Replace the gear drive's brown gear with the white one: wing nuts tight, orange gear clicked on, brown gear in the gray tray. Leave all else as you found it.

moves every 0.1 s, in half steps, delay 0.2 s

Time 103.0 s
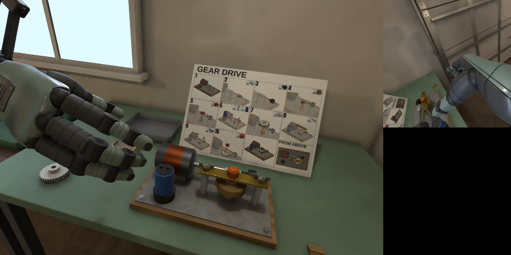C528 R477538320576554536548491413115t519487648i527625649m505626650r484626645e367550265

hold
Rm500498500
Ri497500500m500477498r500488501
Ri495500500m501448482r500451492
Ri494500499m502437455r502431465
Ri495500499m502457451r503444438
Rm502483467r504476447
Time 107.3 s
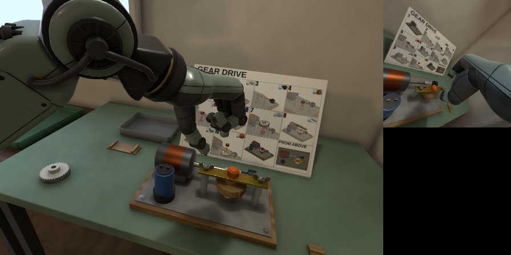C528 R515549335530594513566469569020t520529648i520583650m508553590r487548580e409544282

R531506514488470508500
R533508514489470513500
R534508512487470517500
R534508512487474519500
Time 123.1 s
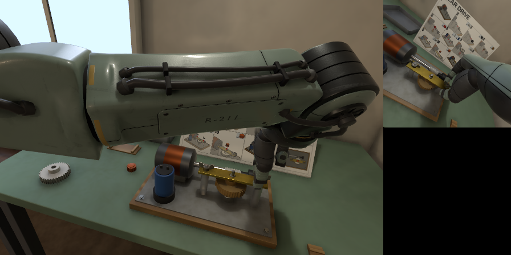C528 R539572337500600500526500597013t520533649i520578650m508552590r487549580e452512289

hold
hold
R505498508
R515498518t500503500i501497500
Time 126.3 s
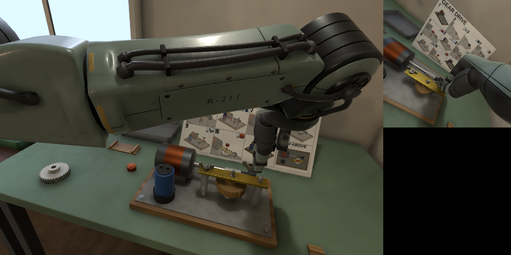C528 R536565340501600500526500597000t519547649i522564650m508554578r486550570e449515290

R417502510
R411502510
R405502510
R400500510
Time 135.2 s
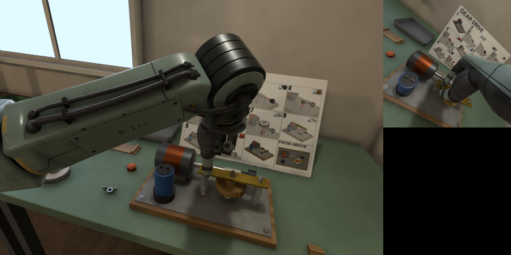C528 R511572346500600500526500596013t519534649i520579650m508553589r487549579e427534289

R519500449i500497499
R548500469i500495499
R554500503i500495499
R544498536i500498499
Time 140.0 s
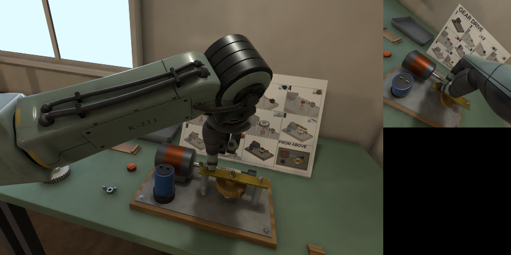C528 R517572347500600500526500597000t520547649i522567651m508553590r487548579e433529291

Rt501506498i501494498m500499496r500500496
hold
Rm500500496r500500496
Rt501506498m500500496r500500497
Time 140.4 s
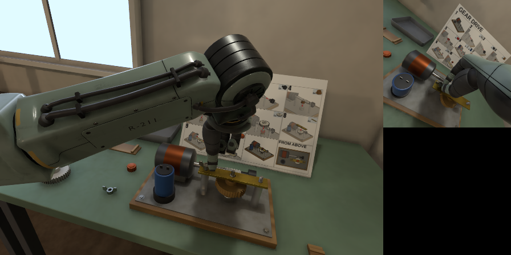C528 R517572347500600500526500597000t520548649i522566650m508552587r487549577e433529291

Rm500500496r500500497
Rm500500496r500501497
R498498499
R498484499m500501497r500501498
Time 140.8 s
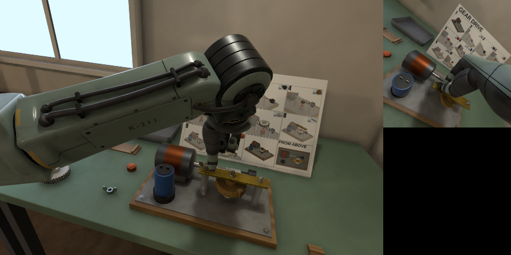C528 R517572347500600500526500597000t520548648i522566650m508552581r487549572e433529291

R495472502
R472470507m500501498r500501498
R443474511t500504499i500496499m500501500r500501499
R419484517t500503499i500497499m500500502r500500501
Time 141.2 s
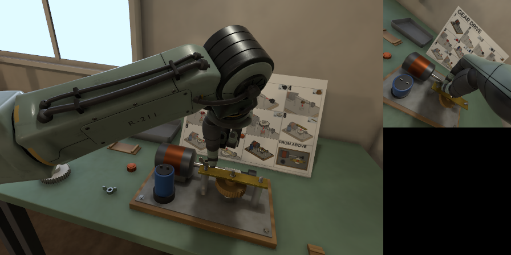C528 R514567348500600500526500596000t520548648i522566650m508553578r487550570e432530291

R405494520t500504499i500496499r500499502
R398502522i501495498
R398502522t501505498i501494498
R399502520t501506498m500500499r500501499
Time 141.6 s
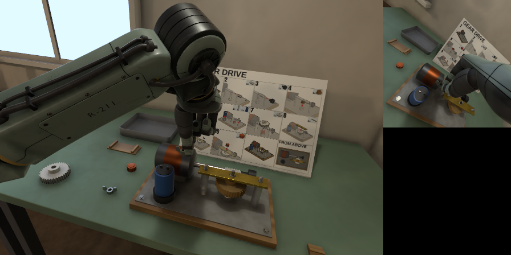C528 R497565351501600500526500596000t520548649i522566650m508553580r487550571e417539290

R399502520
R401506521m500500498
R410516520r500500499
R430538517
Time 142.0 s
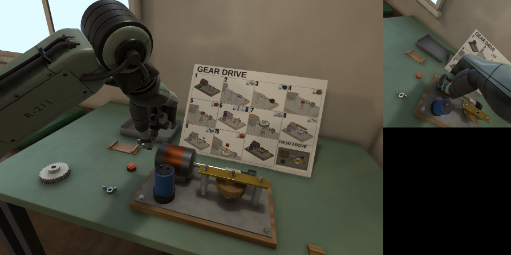C528 R475565356501600500526500596000t520548648i522566650m508553579r487551570e401546288

R453560511
R479572505t500505499
R496572500t500504499i501496499m500500501r500500501
R500572500t500505499i501495499
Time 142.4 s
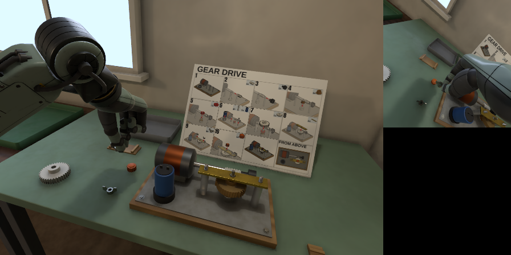C528 R461575359500600499526501596000t520548648i522566650m508553578r487551569e390549284

R500570500t501506498i501494498
R498560499
R501548498t500505498i500495498m500500499r500500499
R501530498t500502500i500499500m500500499r500500499
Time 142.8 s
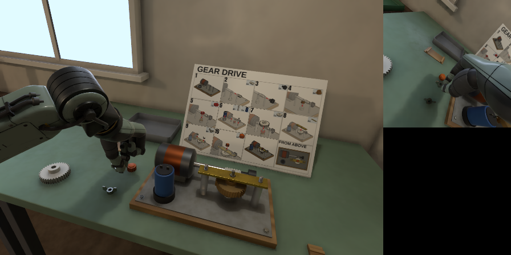C528 R461592359499600499526501597000t520548649i522566650m508553579r487551570e387549282

R500514500t500499500i500501500m500500501r500500501
R500506500m500500501r500500501
Rt500499500i500501500
R500498500t500499500i500501500
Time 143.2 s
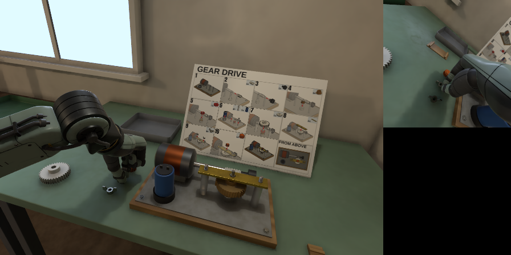C528 R461597359500600500526500597000t519547649i522567650m508553579r487551570e387550281

R500494500t500497500i500503500
R500480500t500493500i499506500m500500502r500499502
R500468500t500494500i499505500r500498505
R500462500m500500503r500499506
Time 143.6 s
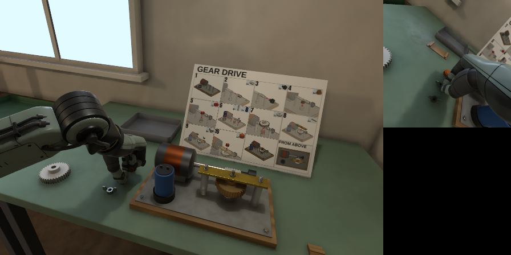C528 R461596359500600500526500597000t519545649i522569650m508553580r487550571e387549281

R500464500r500499506
R500478500m500500503
hold
Rm500500503r500500501
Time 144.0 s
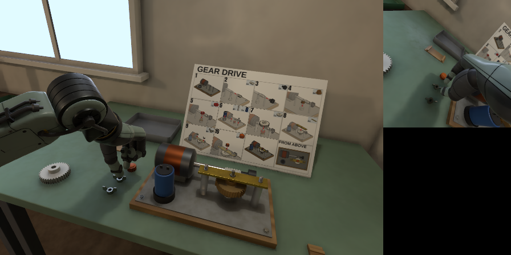C528 R461588359500600500526500596004t519540649i521573650m508553583r487548579e388549282

Rm500500503
Rm500499504
Rt500494501i500507502m499499508
Rt499479503i499524503m498504526
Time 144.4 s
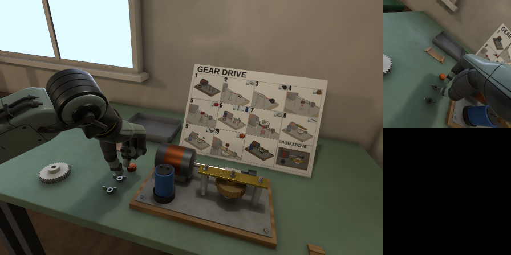C528 R461588359500600500526500596004t519540649i521573650m508553588r487548579e388549282

Rt500464502i505537502m498529550
Rt501461499i508538498m500556550
Rt501468496i507524496m502565530
Ri505513497m502542509
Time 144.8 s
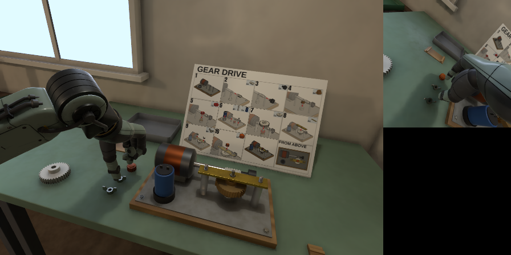C528 R461588359500600500526500597057t519511652i524606653m507569632r487548579e388549282

Ri503508498m501520501
hold
hold
R500472500t500506501i500499500m500499499
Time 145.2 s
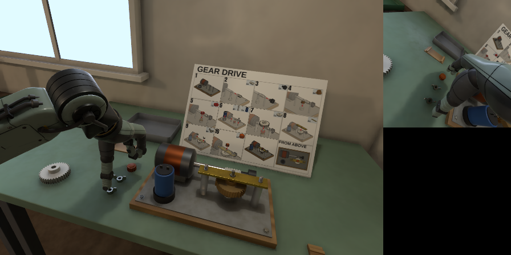C528 R461588359500600500526500597115t520487647i531624650m508625650r487548579e388549282

R500446500t500510501i500496500m500495499
R500434500t500512501i500493500m500492500
R503436499500500500500t500511500i501494499m500490500
R512438496501500496500t500510500i500494498m500489500
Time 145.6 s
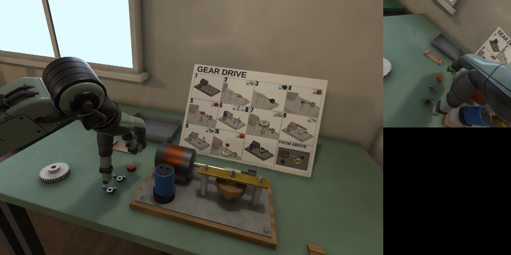C528 R461581359500600500526500596106t520495649i530617652m508622650r487548579e390549283

R525442494504500495500t499510500i500494499m500489500
R540458489507500492500t499511500i500492500m500490500
R552474485509500488500t500511500i500491500m500490500
R559486484507500486500t500511500i500490500m500490500
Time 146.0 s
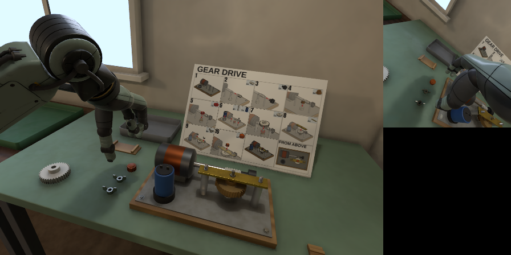C528 R465567358504600503526496596081t519508649i530609650m508608650r487548579e394548285

R561494484507500486500t500510500i500490500m500489500
R563498485507500488500t500508500i500489500m500489500
R563498485505500491500t500508500i500489500m500489500
R563498485505500493500t500501500i500494500m500495500
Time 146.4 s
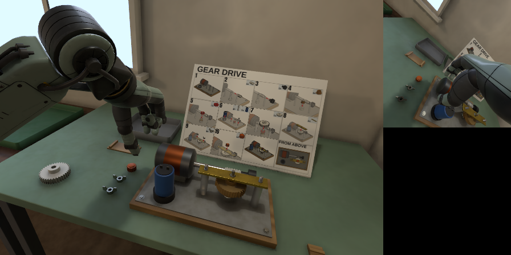C528 R479565355514599509525488596054t519522649i531596650m508594650r487548579e399547285

R563498485t500502500i500495500m500495500
R563500485t501500500i500499500m500499500
R565500486t501507499i500496499m500496499r500500498
R566500484497500501500t500502500i500498500m500499500r500500501
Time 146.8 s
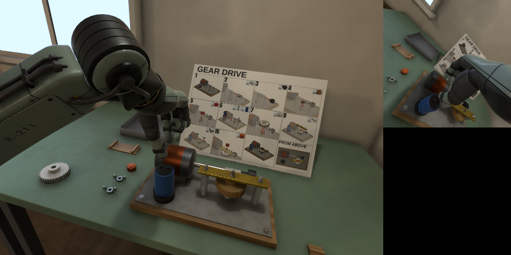C528 R495564351517598512524484596040t519526649i531586650m508585650r487548579e408544285

R565500486496500505500t500503500i500498500m500498500r500501500
R567500486495500509500t499498500m500501500r500500501
R567502486492500510500
R567502486491500512500m500501500
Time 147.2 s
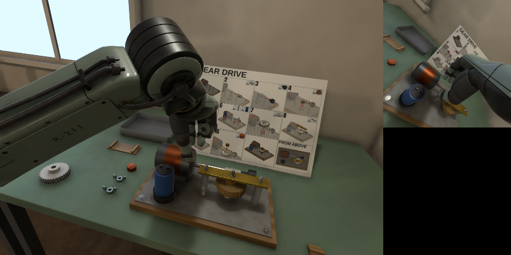C528 R508565348514599510525487596035t520530649i530584650m508583650r487549579e422537287

R564504488491502512500
R560510488491502512500
R551520489492500510500
R530532494496500505500
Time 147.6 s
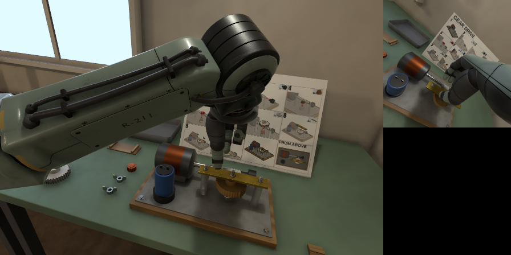C528 R524566344502600502526497597037t519528648i530584650m508584650r487548580e438526290

R511540500
R500536500
R497528501498500499500t500501500i500499500m500499500
R498520499t500504500i500495500m500495500
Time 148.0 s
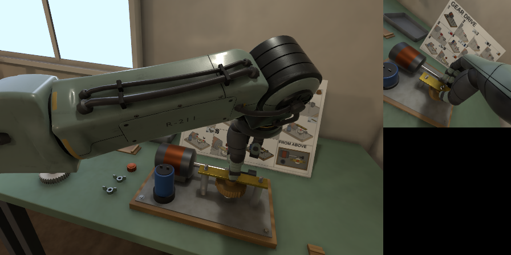C528 R528573343499600500526500597037t519528648i530584650m508584650r487548580e443521290

R500512500t500508500i500492500m500492500
R500506500501500498500t500510500i500495500m500491500
Rt500503500i500495500m500495500
R498500499i500498499m500499499
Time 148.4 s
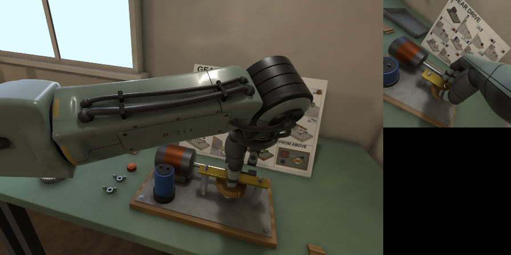C528 R528577343500600500526501597026t519533648i531578650m508578650r487548580e442522291

Rt501508498i499495499m500497498r500500497
R500498500t502516496i499493498m500493497r500500496
R500486500t502517495i499492498
R500472500t502517495i499490497m499491497r500500497
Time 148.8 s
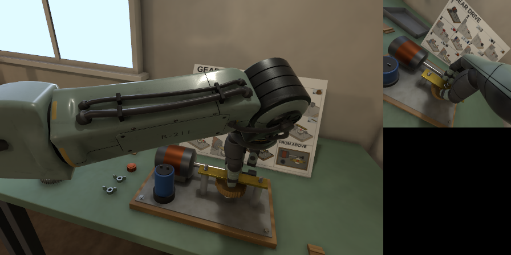C528 R528577343500600500526500597024t519534649i530577650m508577650r487548578e442522291

R500462500r500500497
R495456502r500500497
R474454518m500491497r500501497
R448458536r500501497
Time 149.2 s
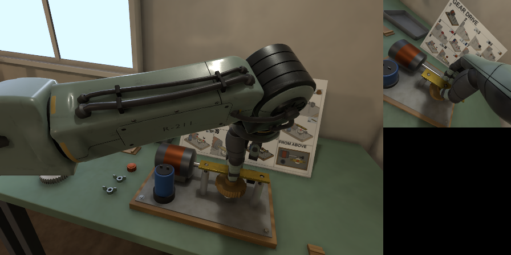C528 R528571343500600500526500597023t520535648i531577650m508577650r487548574e442522291

R429474548
R417490557r500501497
R413500562
R416500561
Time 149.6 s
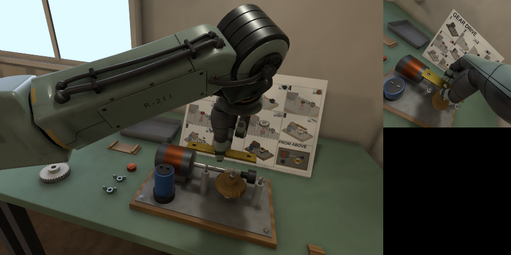C528 R516564352501600500526500597023t520535648i531577650m508577650r487549570e432529294

R416500561t501517495r500502499
R414500560
R412498559
R414498560
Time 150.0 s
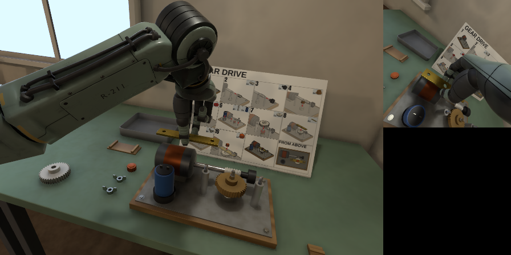C528 R494564367501600500526500597023t520535648i531577650m508577650r487552568e420536298

R414500560
R414500560
R416498561
R416498561
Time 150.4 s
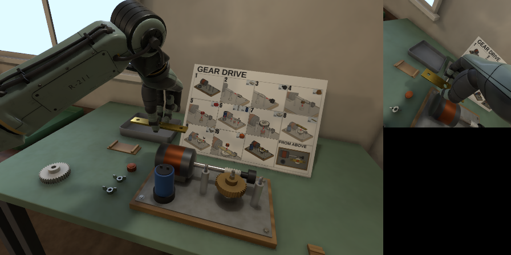C528 R477564379501600499526500597023t520535648i531577650m508577650r487552568e409540301

R415504558
R420512554
R440534542
R462556527
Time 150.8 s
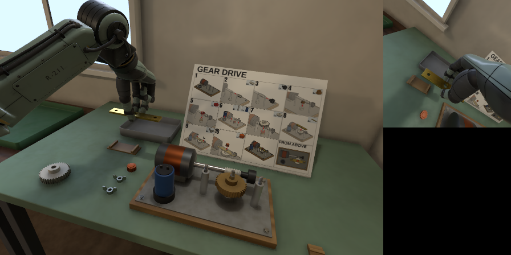C528 R458565393500600499526501597023t520535648i531577650m508577650r487552568e401542304

R481570512
R495574502
R501572498502500501500
R501572498
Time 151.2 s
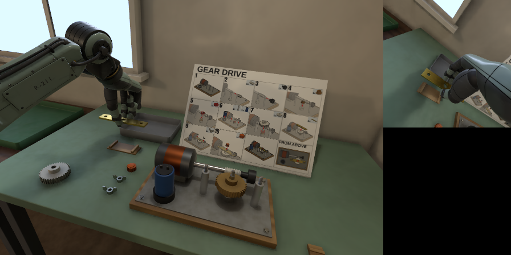C528 R451580398500600499526501597023t520535648i531577650m508577650r487552568e396544302

R501564498
R503550499t501513496i499493498m500493497
R503530499t500504499i500498499m500498499
R501514498t500499500i500501500m500501500
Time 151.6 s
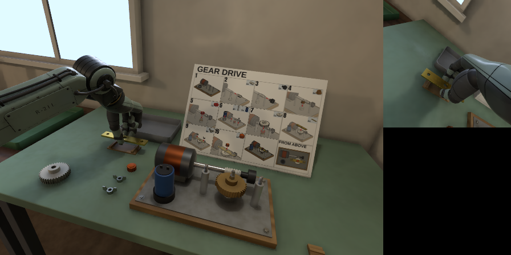C528 R451593398500600499526501597023t520535648i531577650m508577650r487552568e395544300

R501504498
Ri500501500m500501500
Rt500499500i500501500m500501500
R500496500t500497500i500503500m500503500
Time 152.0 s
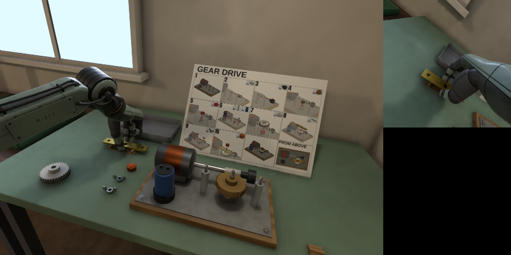C528 R451596398500600500526500597027t519533648i531578650m508579650r487552568e395545300

Rt500494500i500505500m500506500r500498503
Rt500496500i500505500m500505500r500497507
Rr500497508
Rr500499507
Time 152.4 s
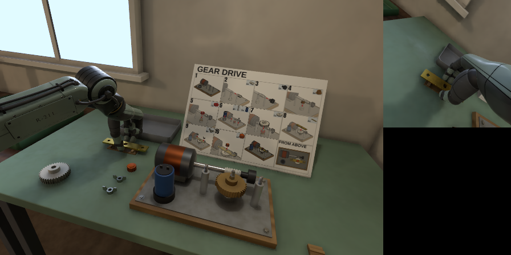C528 R451596398500600500526500597037t519528648i531583650m508584650r487550571e395545300

R500494500r500500505
R500464500r500500503
R500430500
R500406500
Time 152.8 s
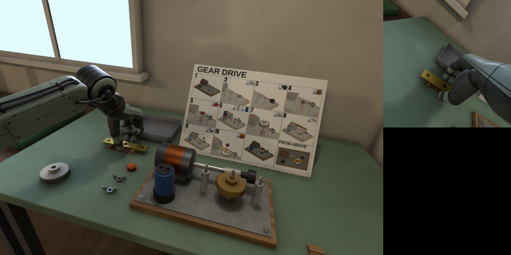C528 R451593398500600500526500597038t519528648i531584650m508585650r487549579e395545300

R503398497500500500500
R519404484504500495500
R539418470507500492500t500501500i500498500m500498500
R560448452511500487500t500502500i500499500m500498499
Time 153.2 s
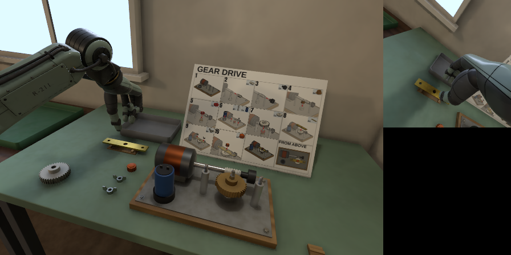C528 R453571396502600502526497597038t519528648i531584650m508585650r487549579e397543302

R578476439515500482500t501507499i499497499m500496499r500500498
R584494435515500482500t500499500i500499500m500499500r500500501
R586496436513500481500t500503500i500498500m500498500r500499500
R583500437512500485500t500498501i500501501m500501501r500500501
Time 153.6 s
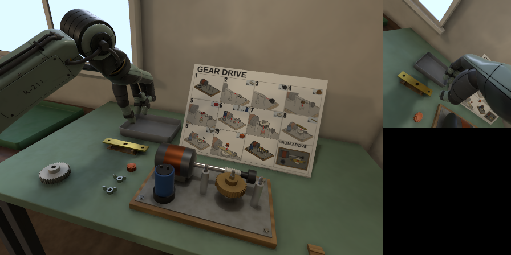C528 R469564385514598513525484596031t520531648i530582649m508581649r487549579e399545295

R584500439508500490500i500501500m500501500
R587500438
R587500438
R586500440496502505500
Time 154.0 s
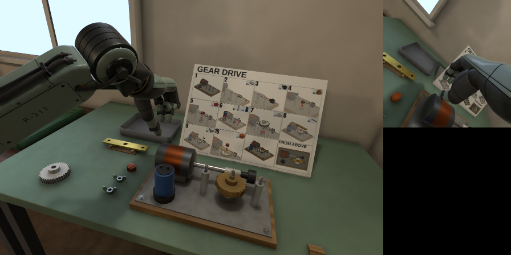C528 R489563371522596519523476594033t520530649i531582650m508582650r487548580e404544290

R588500441491502507500
R590502442487500512500
R589504443485500518500
R584502446483500517500
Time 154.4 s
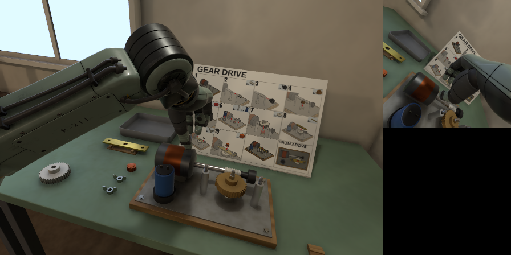C528 R508564357515598514524483596034t520530649i531583650m508582650r487548580e420538290

R581504449483500517500
R564520460486502514500
R545542470490502509500
R523554483
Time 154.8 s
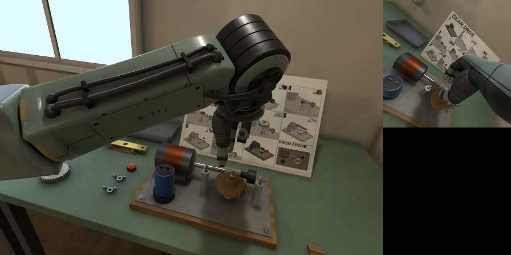C528 R525567345502600502525497597034t520530649i531583650m508582650r487548580e440524291

R506552496498500499500t500502500
R497538501t500505500i500496500m500496500
R497522501t500508500i500493500m500493500
Rt500510500i500490500m500490500
